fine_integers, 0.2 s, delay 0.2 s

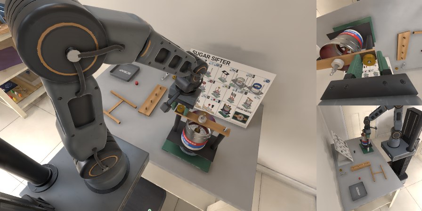R 349 -146 260, 1 0 -100, 9 100 0, 38. Base. Camera -36 -217 741, 57 25 -78, 45 -89 5
34938,-14580,25977,1402,31324,-71,3841,0,0,0

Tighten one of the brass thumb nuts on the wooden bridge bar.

34935,-14569,25965,-12191,28928,-142,3841,-2,-3,-5
